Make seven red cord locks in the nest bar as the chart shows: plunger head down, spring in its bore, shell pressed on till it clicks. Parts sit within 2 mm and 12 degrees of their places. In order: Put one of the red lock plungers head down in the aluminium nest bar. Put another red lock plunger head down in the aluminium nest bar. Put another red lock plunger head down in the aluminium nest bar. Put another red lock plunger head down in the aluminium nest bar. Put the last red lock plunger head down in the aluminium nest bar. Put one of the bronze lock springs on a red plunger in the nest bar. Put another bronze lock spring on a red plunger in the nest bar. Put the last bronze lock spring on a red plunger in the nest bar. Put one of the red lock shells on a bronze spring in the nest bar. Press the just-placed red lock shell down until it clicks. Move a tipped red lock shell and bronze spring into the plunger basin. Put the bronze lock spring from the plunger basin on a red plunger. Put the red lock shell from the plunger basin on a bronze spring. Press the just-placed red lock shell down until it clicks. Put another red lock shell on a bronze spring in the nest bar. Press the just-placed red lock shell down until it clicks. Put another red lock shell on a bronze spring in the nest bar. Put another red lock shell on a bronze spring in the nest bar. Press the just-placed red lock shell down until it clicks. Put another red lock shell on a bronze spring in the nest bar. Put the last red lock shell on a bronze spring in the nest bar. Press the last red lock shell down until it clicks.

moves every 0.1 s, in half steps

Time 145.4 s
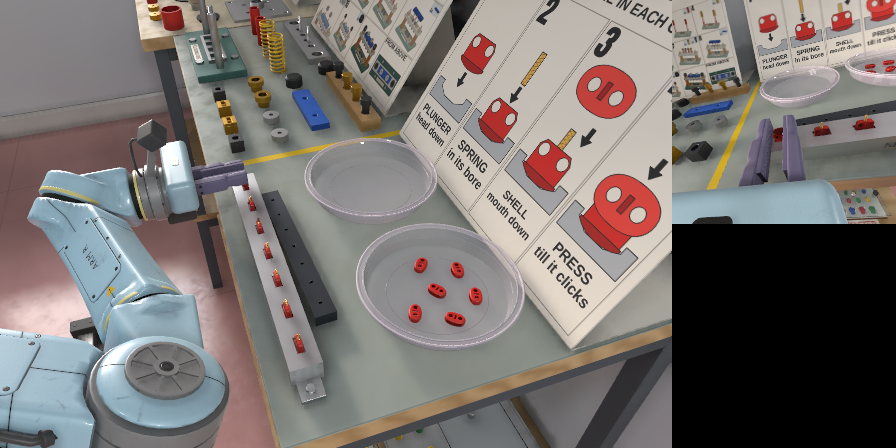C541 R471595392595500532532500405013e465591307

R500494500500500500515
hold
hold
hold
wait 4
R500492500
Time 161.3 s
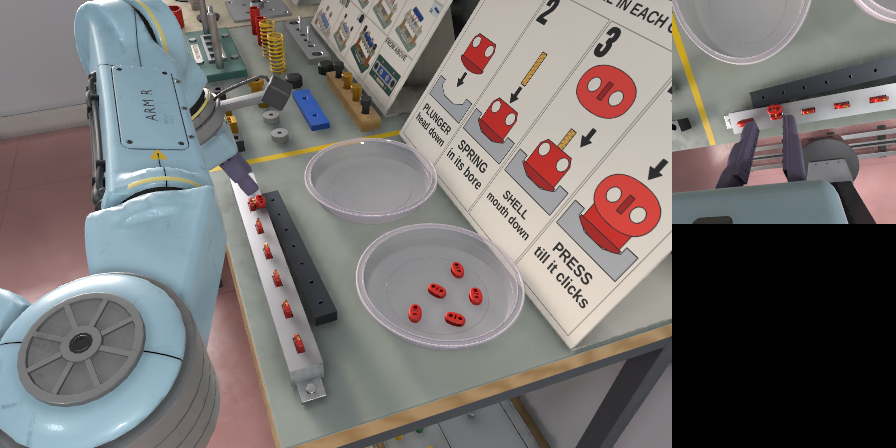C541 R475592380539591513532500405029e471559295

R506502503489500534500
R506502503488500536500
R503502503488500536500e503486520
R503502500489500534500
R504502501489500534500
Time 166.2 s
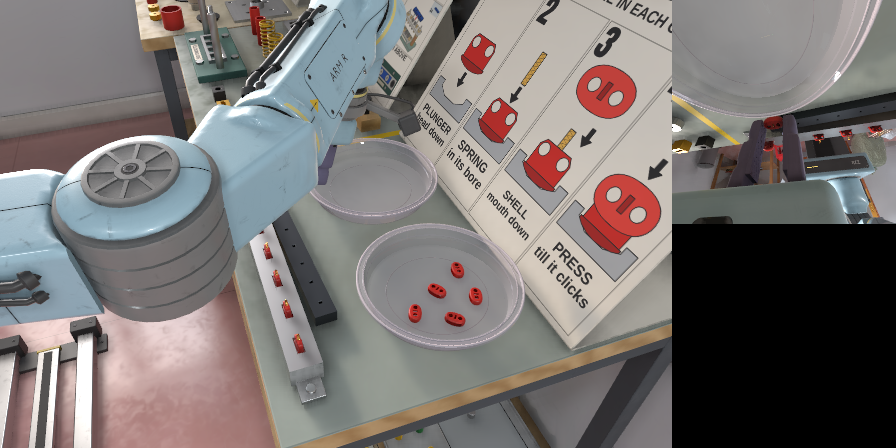C541 R495597390477597492531500405021e470554322

R541508521503498491500
R540512519
R537512519503500494500
R534512519503500491500
R533520515504500490500e493518524
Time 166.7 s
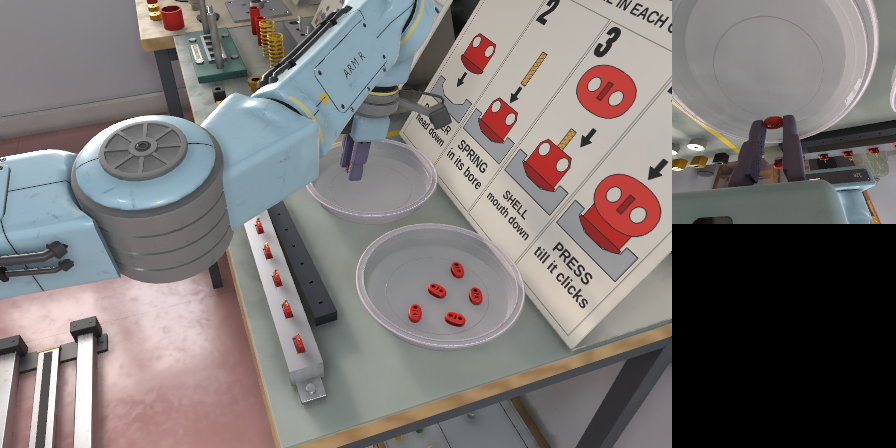C541 R506599396483598494532500405021e468557332

R529526514504500490500e493528519
R517524508503500491500
R506516506
R500506500
hold
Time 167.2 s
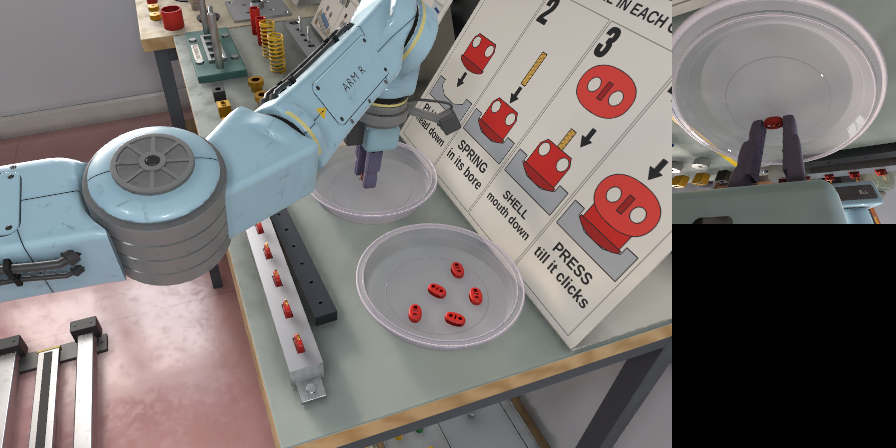C541 R510604398489599496532500405021e467561335

hold
hold
hold
R501504501505500486500
R503506500509500470500
R501506499512500464500
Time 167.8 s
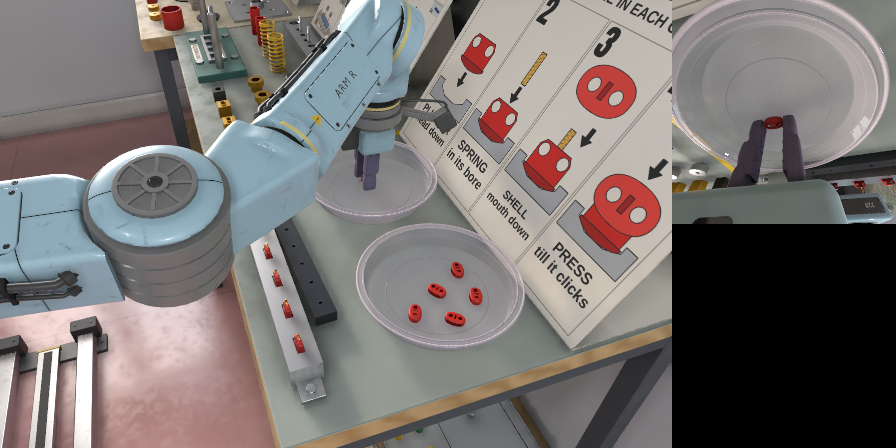C541 R510605398499600499532499405021e469563329

R500506500512500464500e508534446
R500506500512500467500
R500502500514500466500
R500500500512500464500
R499500501511500466500e498530465
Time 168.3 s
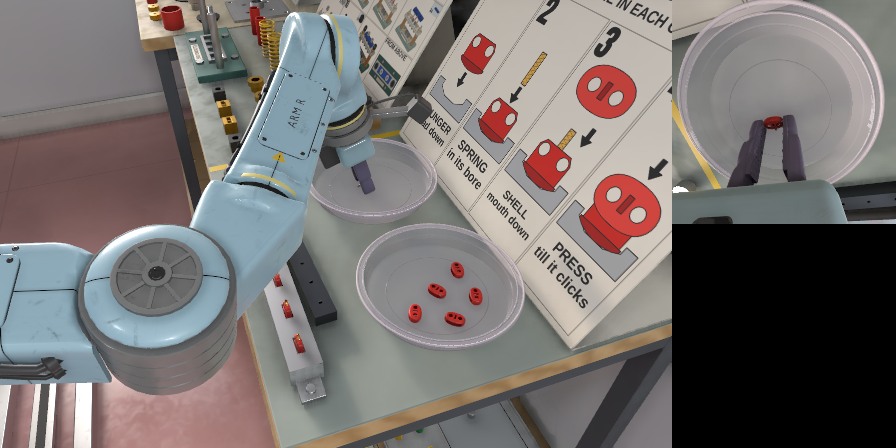C541 R510606398532594511532500405021e470571316

R499500499511500466500
R499498499512500464500e499516466
R500498500512500464500e501504467
R500498500511500469500
R500500500505500480500
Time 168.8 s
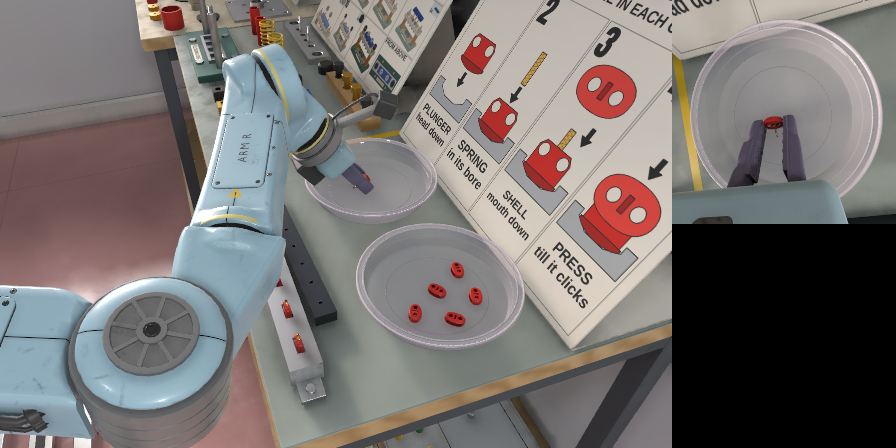C541 R510605398559578520531500405021e470575308

R500500500503500491500
R500500500
hold
hold
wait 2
R503498500
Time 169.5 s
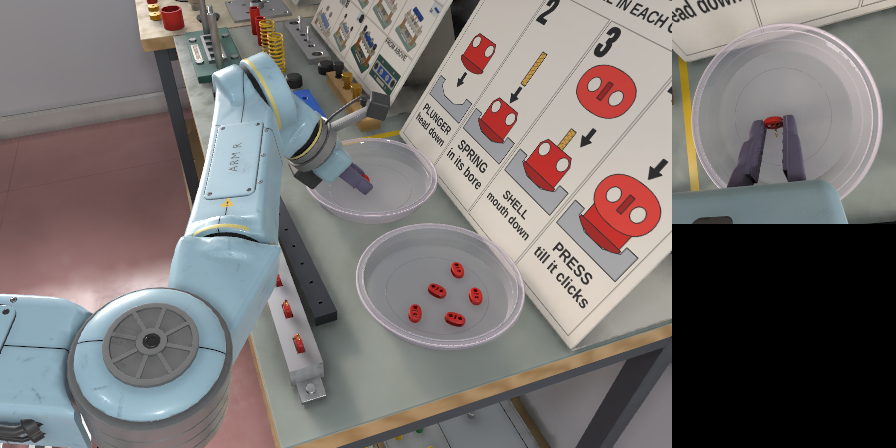C541 R510605398562575521531500405021e470576307

R506498503
R509496503
R510494504500500503500
R511494500496500513500
R511494497492500526500
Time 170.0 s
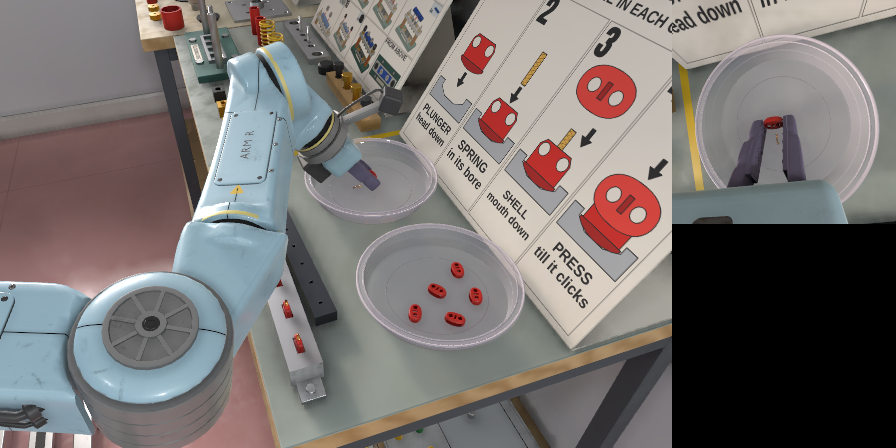C541 R513604398557580519532500405021e470574308

R508494491489500531500e505468518
R505496486489500534500e503474517
R504500482488500536500e502476516
R502500480488500536500e502474518
R501502482488500533500e500478520
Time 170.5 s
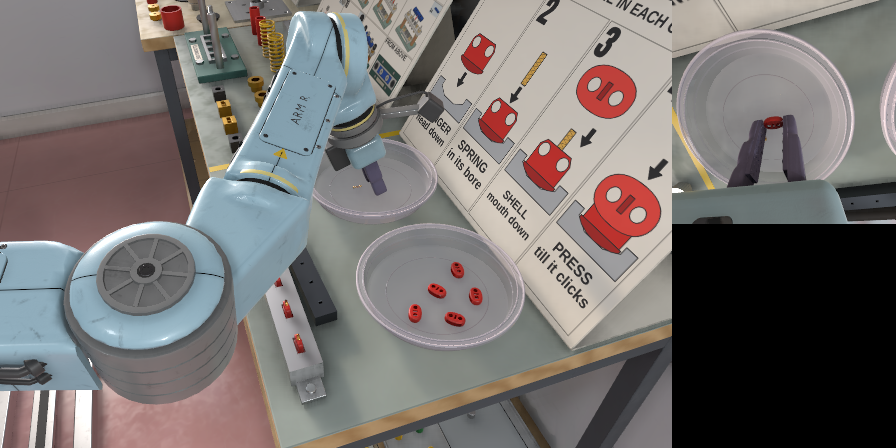C541 R514604394529595510532500405021e471566313

R501502479488500533500
R500502480489500534500
R498504484489500534500
R497506489488500533500
R497506492489500531500
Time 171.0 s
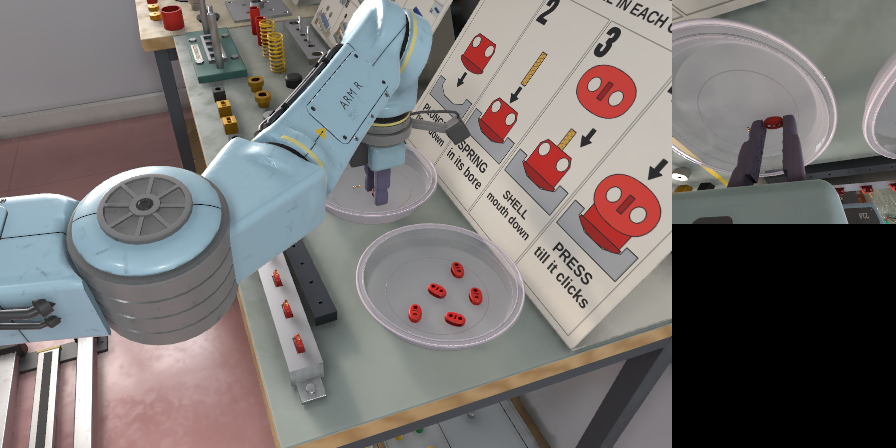C541 R513605389498600499532500405021e471560321

R499502496493500519500
hold
hold
R500502500
hold
hold
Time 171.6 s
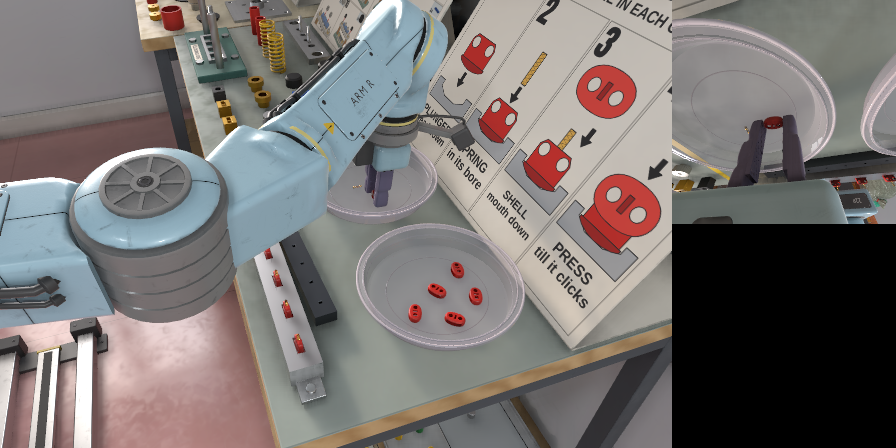C541 R513605389493600497532500405021e470559325

hold
R500504500e499510499
R500508500
R500508500
hold
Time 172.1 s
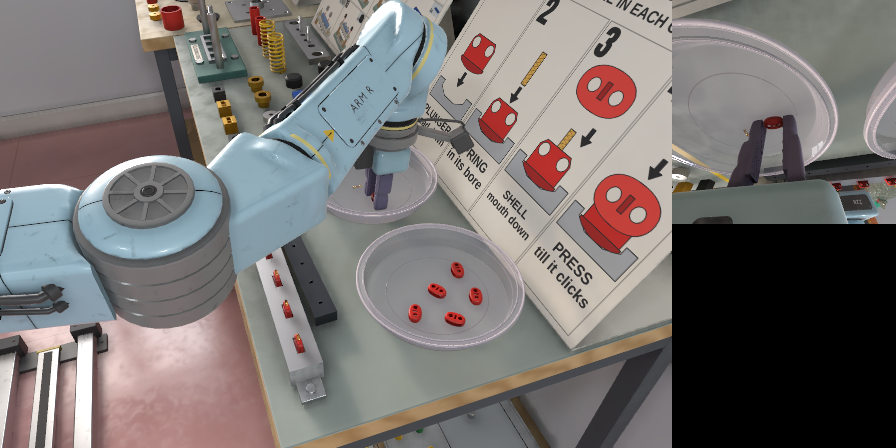C541 R513606389493600497532500405021e470561325

R500502500
R500502500500500500510
R500500500500500500507
hold
hold
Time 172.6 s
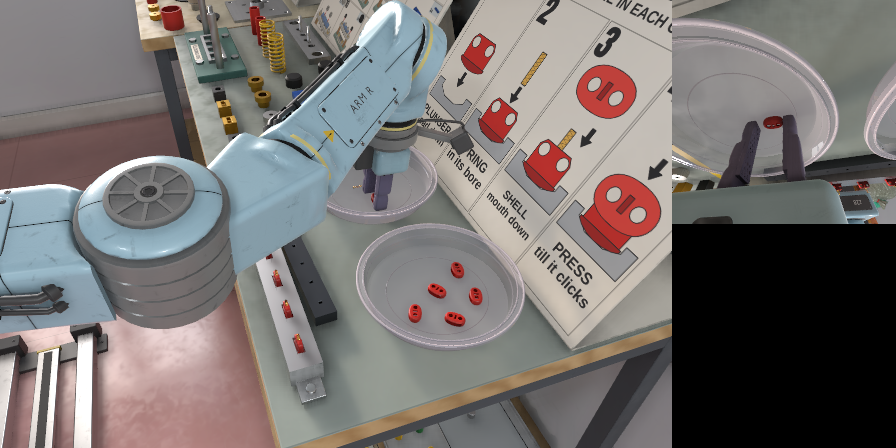C541 R513606389493600497532500405028e470561325

hold
R501500499
R501500496
hold
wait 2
R500490500
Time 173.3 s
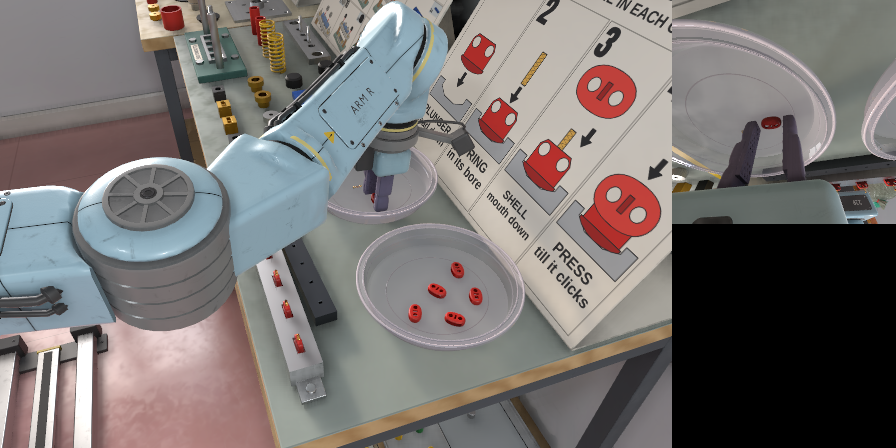C541 R514606388493600497532500405028e470561324

R499480504
R490472521501508496500
R479472541503518491482e499480516
R474478553503522489500e496484521
R477486550503520491500e496488524
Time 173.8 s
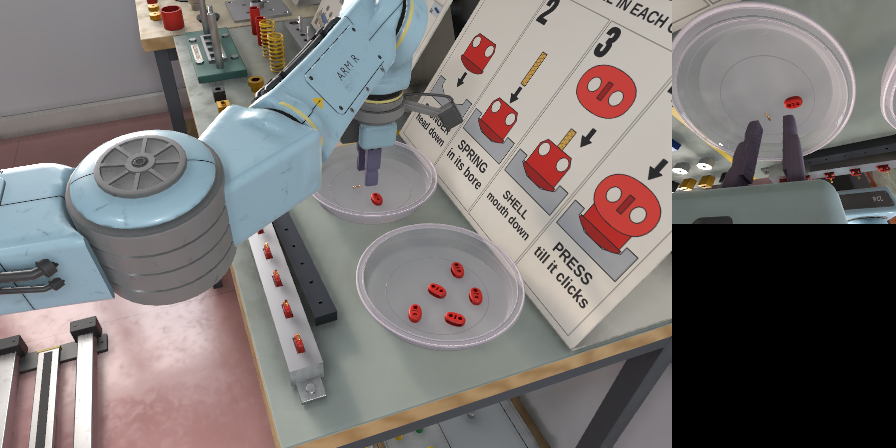C541 R510600396498600499522499402020e470556327

R488498530503512494500e497494514
R496506510e500502503
Re501504499
hold
hold
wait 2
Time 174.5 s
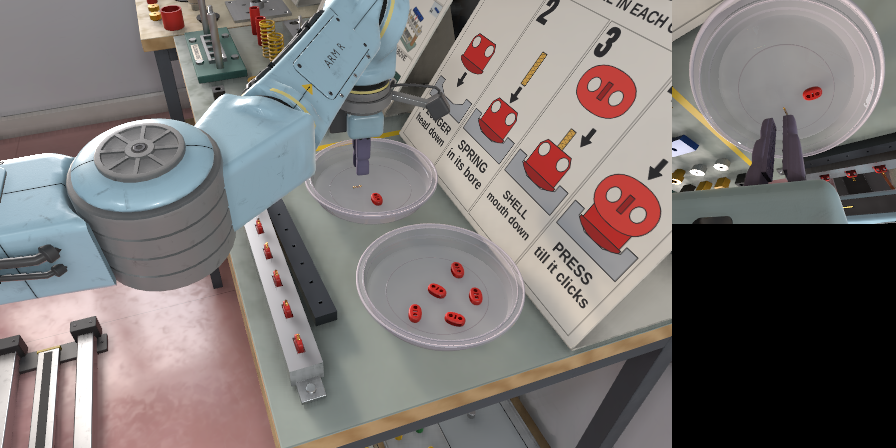C541 R508600400500600500517500401010e469556329

R504516499499488501500
R507528498499478501500
R503530500500484500500
R500522500
R501514499e499518499
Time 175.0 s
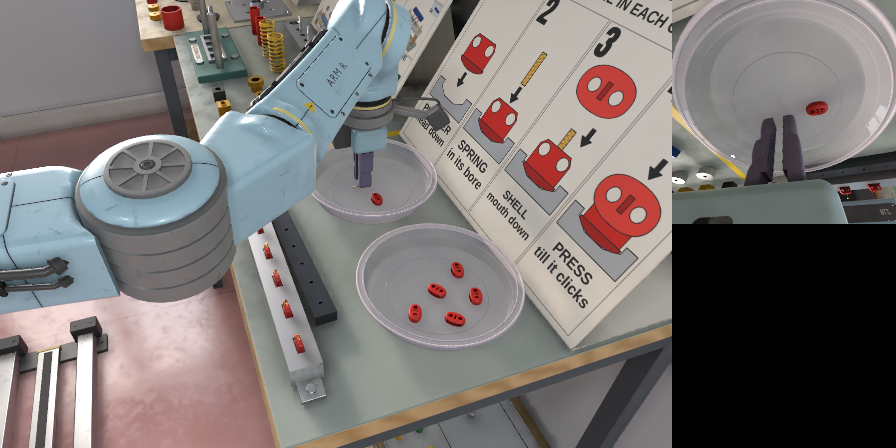C541 R509606400500600500527500404010e469560329

R500508500e499512499
hold
hold
hold
R500500500500500500491
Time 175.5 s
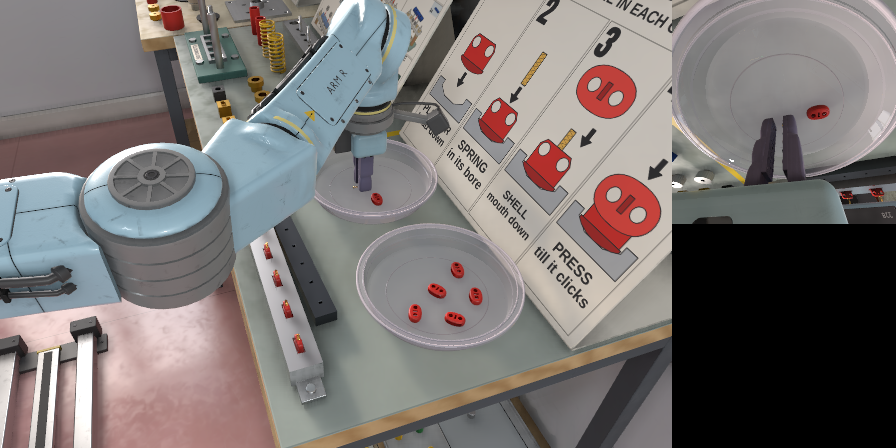C541 R509607400500600500527500404009e469561329

hold
hold
hold
hold
hold
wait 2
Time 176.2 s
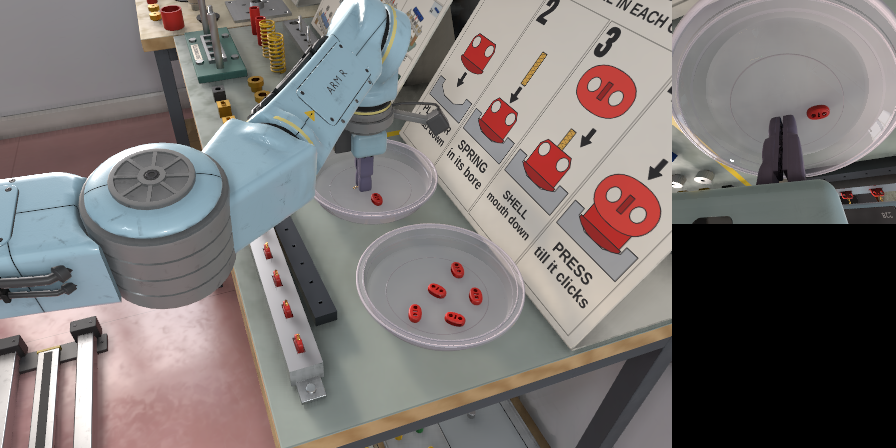C541 R509607400500600500527500404001e469561329

R500488500
R500478500500500497500
R497476497505498486500
R494480497508496474500
R487480493511496469500e510504446
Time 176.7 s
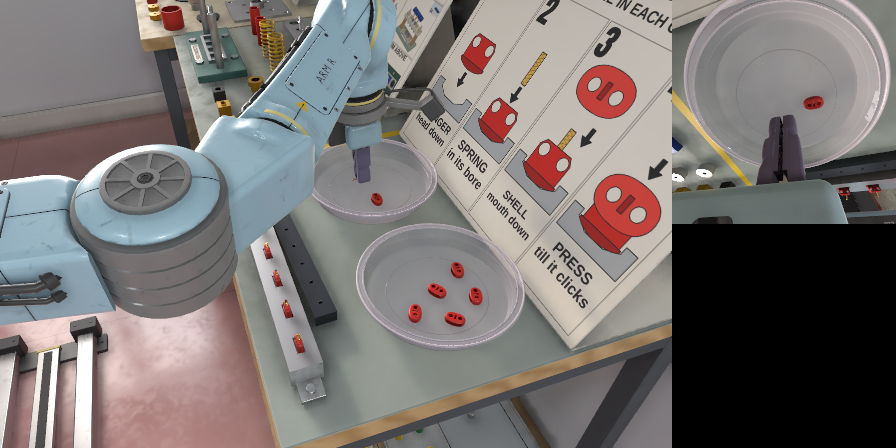C541 R509602399510599503528500404001e470559324

R481480493511496466500e508510443
R474482489511496466500e506508445
R470482488509496467500e505498452
R467482485509496467500e502500452
R463484484509496467500e501502456
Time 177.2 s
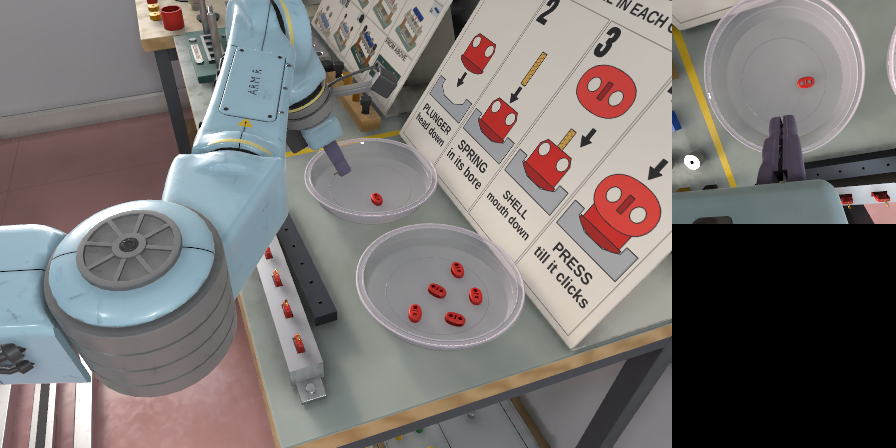C541 R501597396541590513532500405001e472560309

R462486482509498467500e501500459
R459488482508498466500e501500465
R457484481508496466500e500496472
R459484482507498467500e500496477
R459490482507498467500e500500483
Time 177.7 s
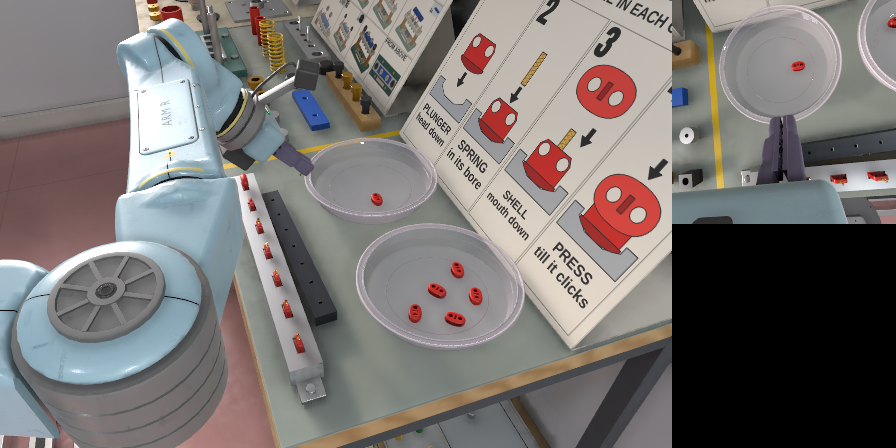C541 R491593392564574521534497406001e471559301

R459494482508498466500e498506493
R460494481508498466500e499510496
R463494484508498466500e499512501
R466498486507498467500e499518507
R469500486506498465500
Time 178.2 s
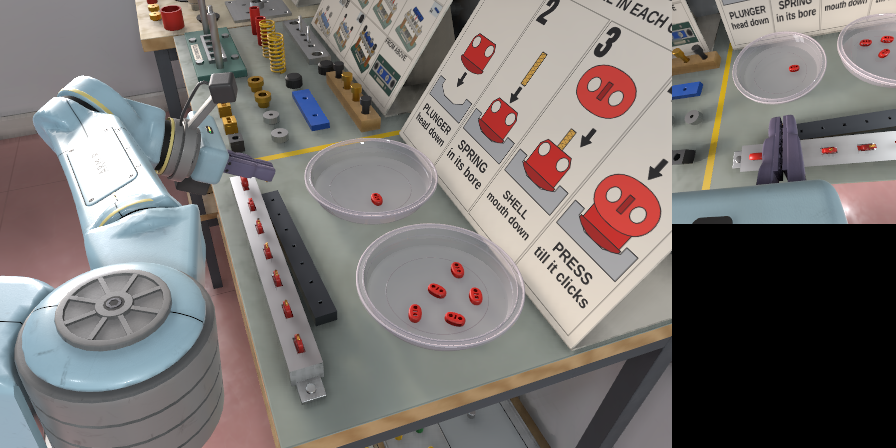C541 R479591386584546528535493406001e471562299

R474502489506500465500
R480504492507500467500
R486508495507498467500
R491510494507500467500
R494510497504500479500
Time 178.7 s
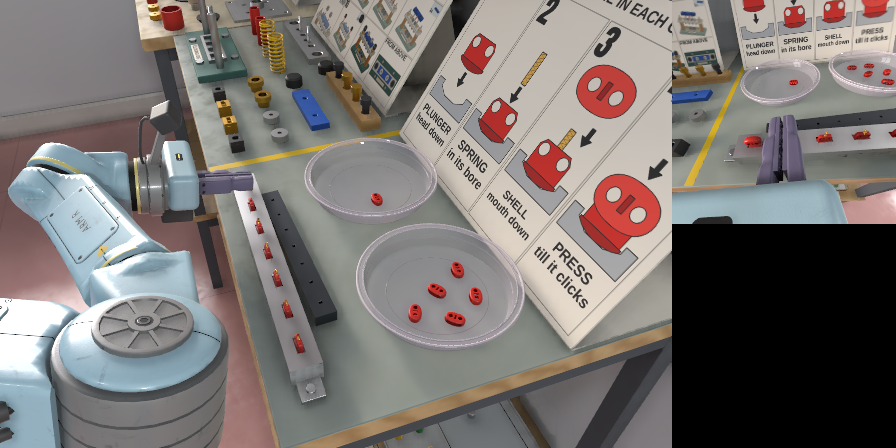C541 R474592384594516531532489406001e470572302

R497508500
R500504500
hold
hold
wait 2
R500504497
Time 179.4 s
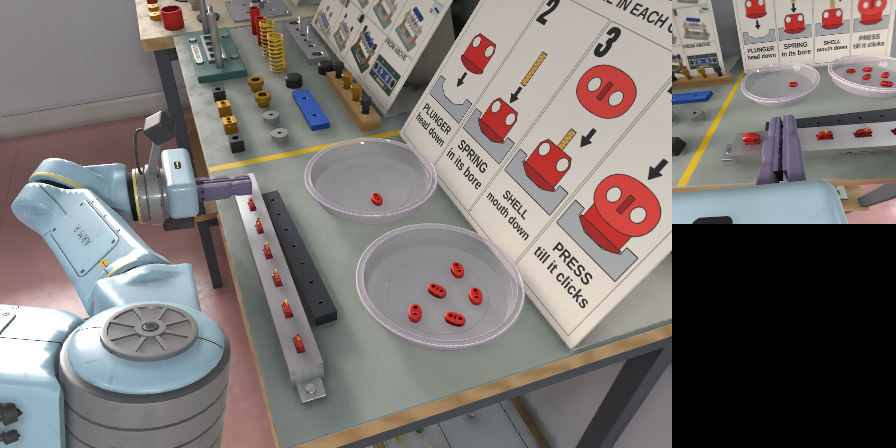C541 R474594384594512531532488406001e470573302

R500510494
R501510496
R501506499
R500504500
R500504500
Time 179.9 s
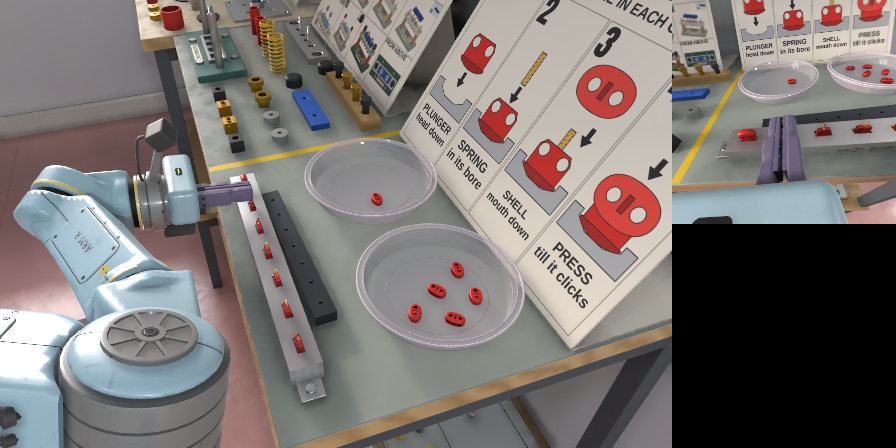C541 R474596383594512531532488406001e470574301

hold
R500502503
hold
R501502501501500499500
R500502500510500496500e497520492
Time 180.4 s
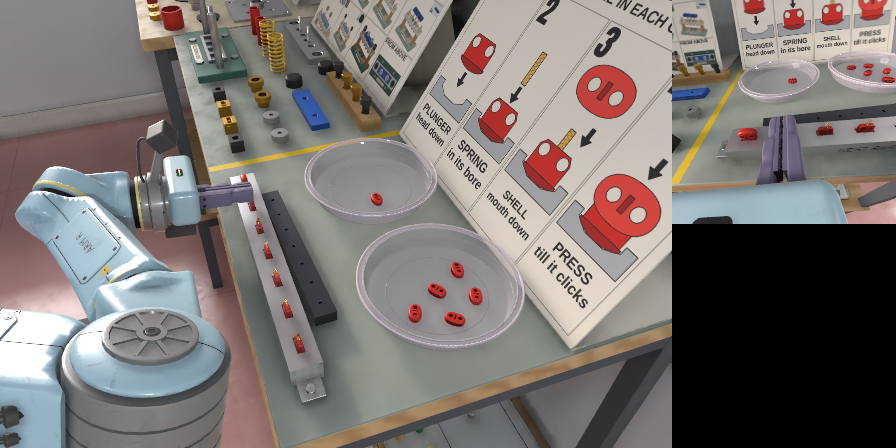C541 R474596384594512531532488406001e470574302

R499502499515500493500e491540486
R499502496520500491500
R499502496518500490500e491532489
R497504497513500493500
R499504499506500497510e494520494
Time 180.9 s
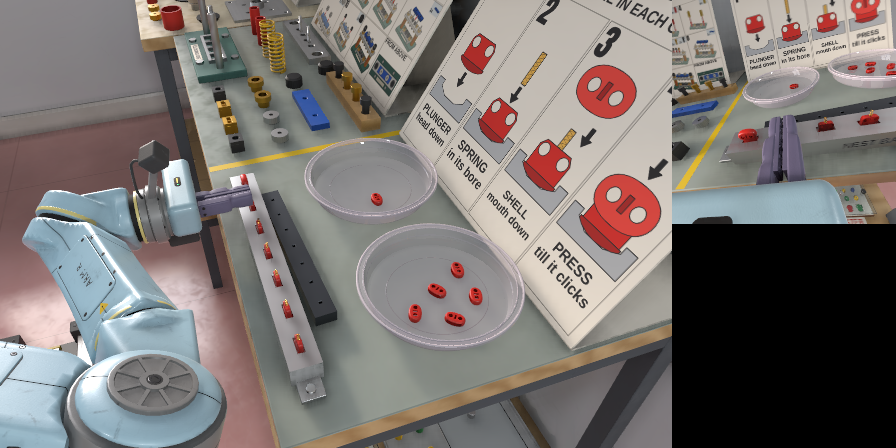C541 R474597383595500531531500405001e467583299

R500502500500500500503e496512496
hold
R501500499
hold
R501500499
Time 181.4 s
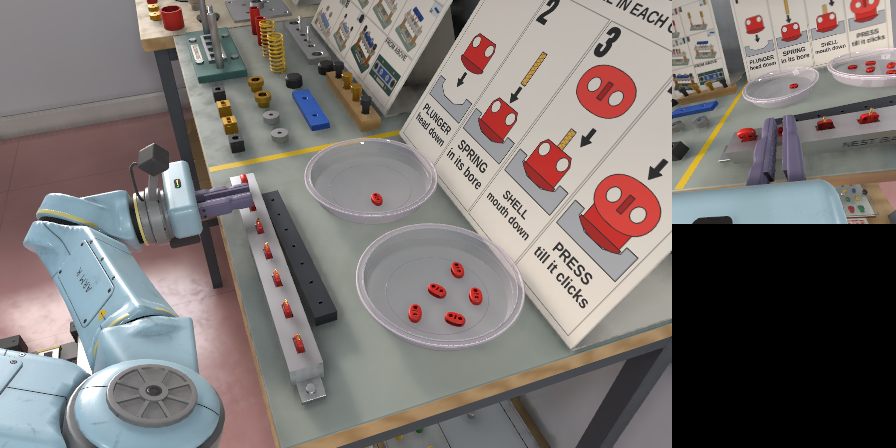C541 R474597383595500531531500405008e467585298

hold
hold
R500490500
R500482500499500501500
R503482500496500513500
R507486501492500526521
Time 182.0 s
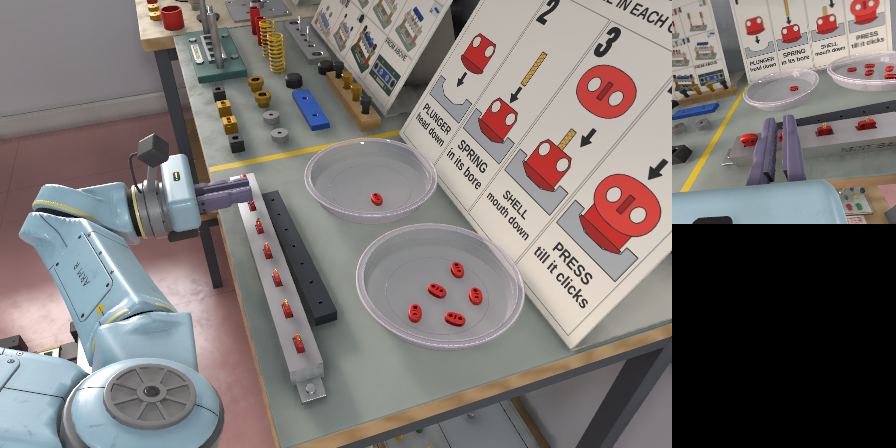C541 R474594383595504531531500405008e467584298

R513488501491500533500e506478491
R517490503489500534500e507468496
R524494504489500534500
R528494505489500534500
R534496505491500533500
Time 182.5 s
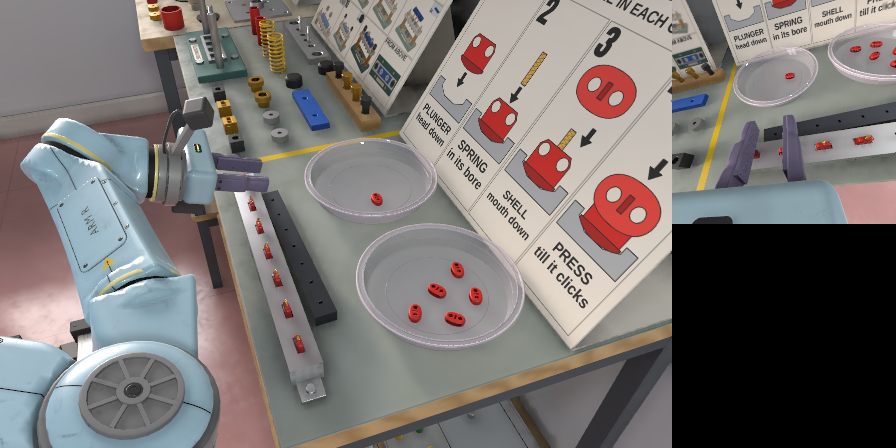C541 R480592384589536529531500405029e469575296

R537498505491500533500
R540498505489500534500
R540500508489500534500e504468496
R543502508491500533500e503478497
R544504506491500533500e501482504
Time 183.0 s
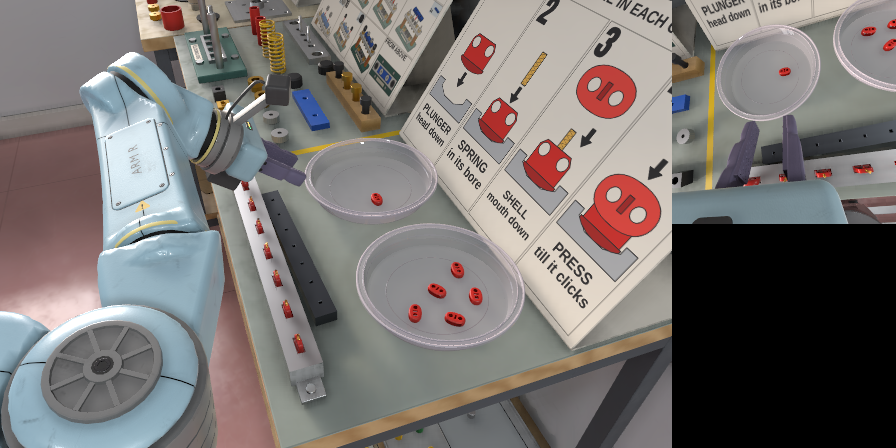C541 R490592386573564524531501405029e471565294

R547502506489500534500e503480506
R544504506491500533500e503480514
R543506508489500531500e503484520
R543506508488500533500e503486531
R541508506489500534500e503486534
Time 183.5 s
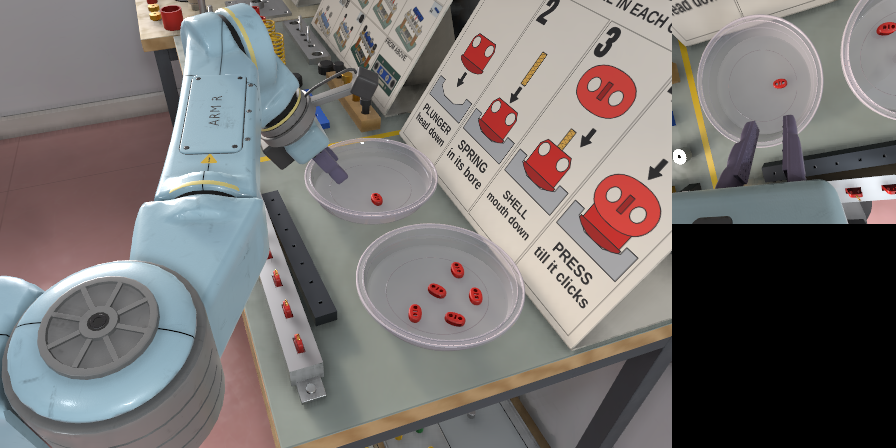C541 R503593387550585516530500405029e471560299

R540510505491500533500e502488532
R534510505489500531500e501488537
R530510507489502531500e501486548
R526512505491502533500e499492550
R520510502489500531500e498490551
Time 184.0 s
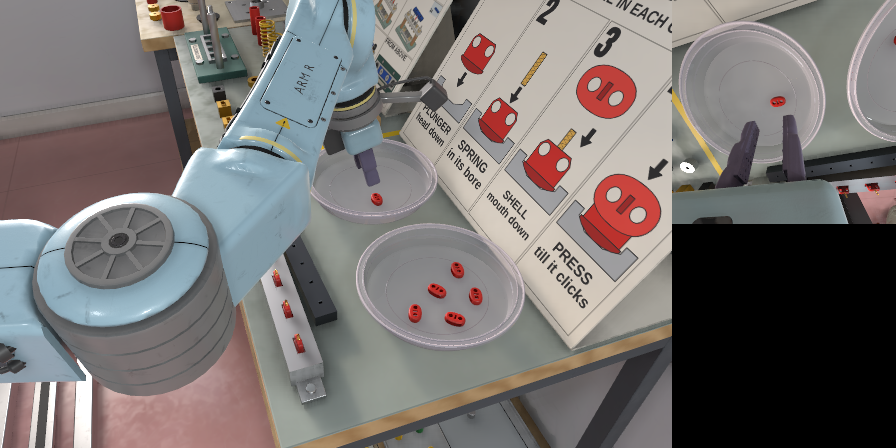C541 R512596389521598507529501404029e472557311

R514512500488500533500e497488555
R509510503489500531500e494492555
R504510501495500520500
R501510501
hold
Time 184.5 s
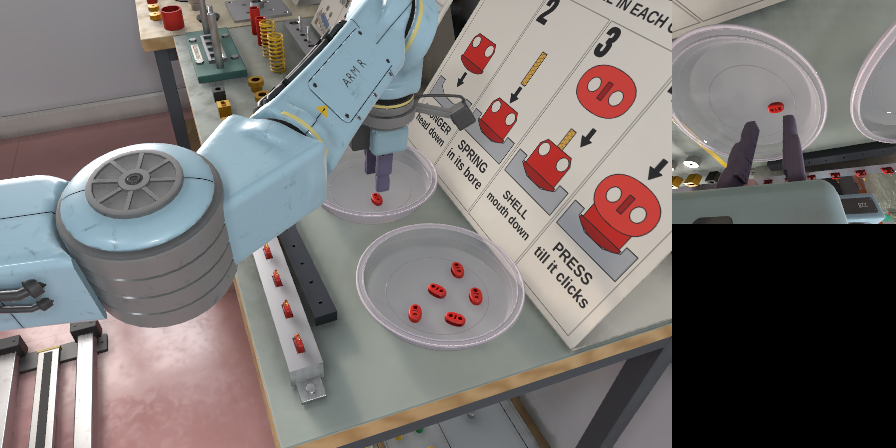C541 R514599389500600500530500404029e471556321

hold
hold
hold
hold
R503518500
R504534499
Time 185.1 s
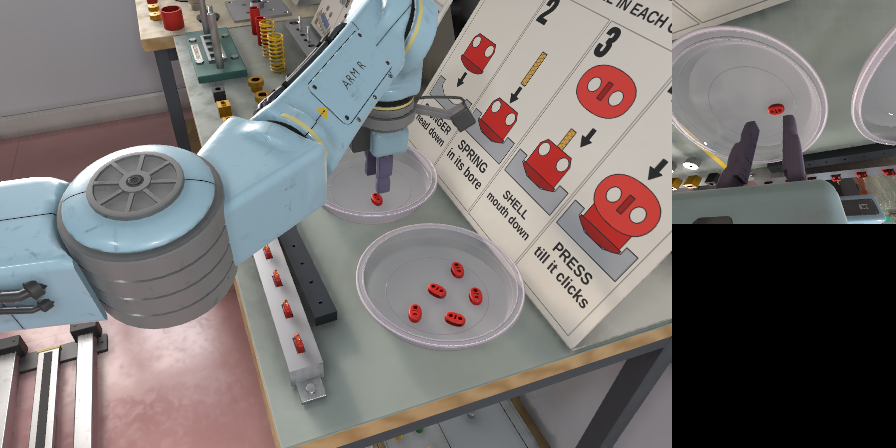C541 R514601389500600500530500404029e471557321

R503534500
R501522501
R500514500
R500508500
hold
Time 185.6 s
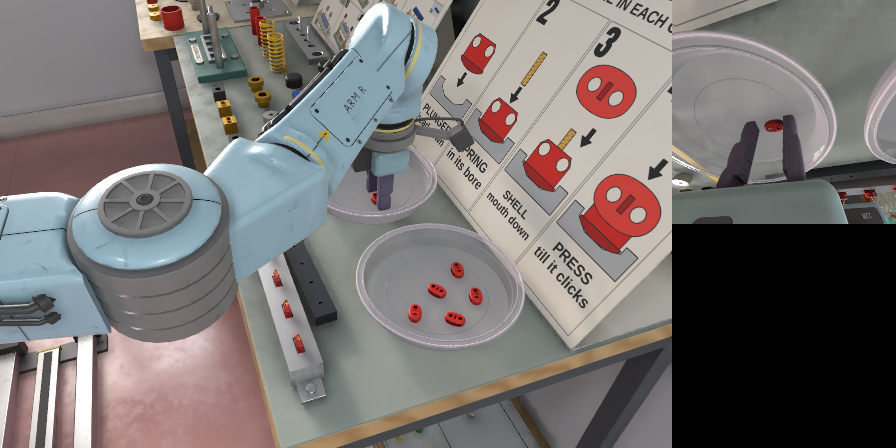C541 R515606389500600500530500404029e470560321

hold
R500500500500500500490
hold
hold
hold
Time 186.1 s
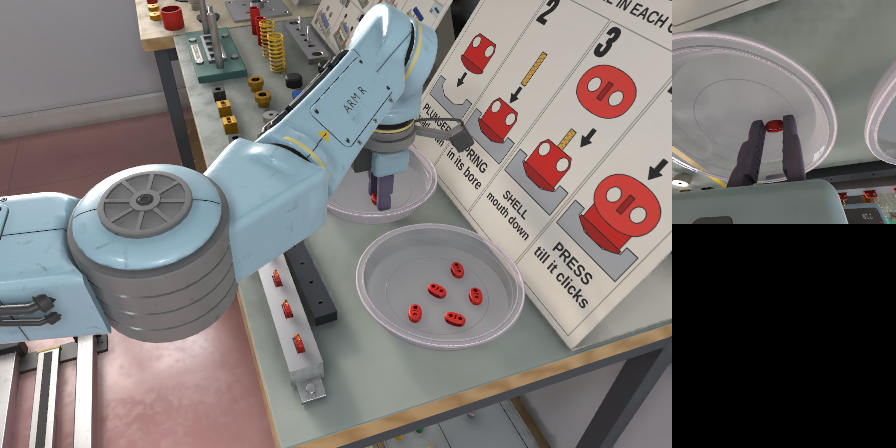C541 R515607389500600500530500404021e470560321

R500500500500500500496
hold
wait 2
R500492500
R500484500500500497500
R497482500504500487500e502498475
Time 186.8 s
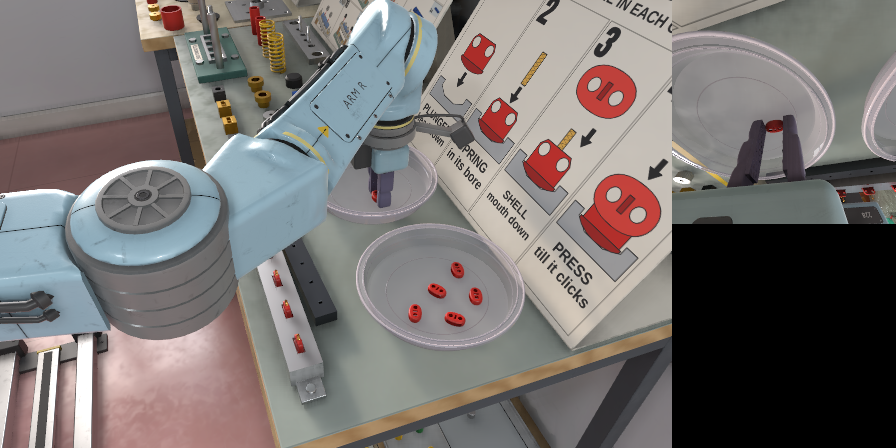C541 R515605389501600500530500404021e471559321

R493486499508500474500e503512450
R489486495511498469500
R484484496512498467500
R477486495512500467500
R472486495512500467500e501506450
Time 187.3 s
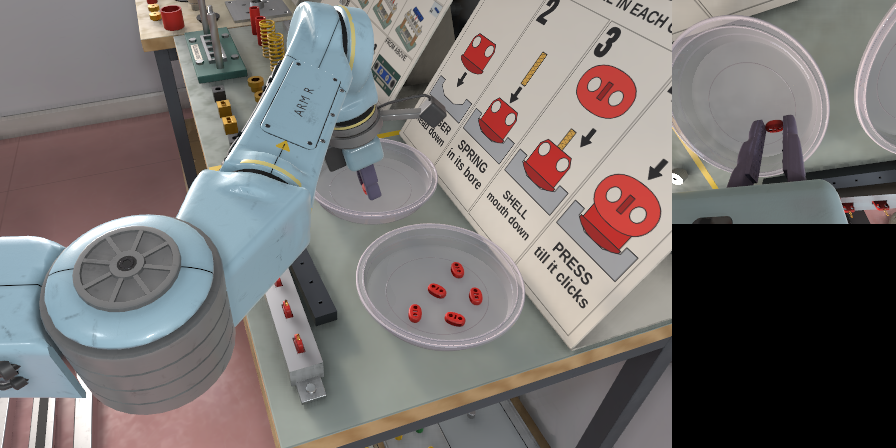C541 R511601388528595510530501405021e472561307

R467486493511498466500e499512458
R463486492509498467500e498512462
R462486491511500469500e497510463
R462486491511500469500e497506469
R459488491509500467500e497508475
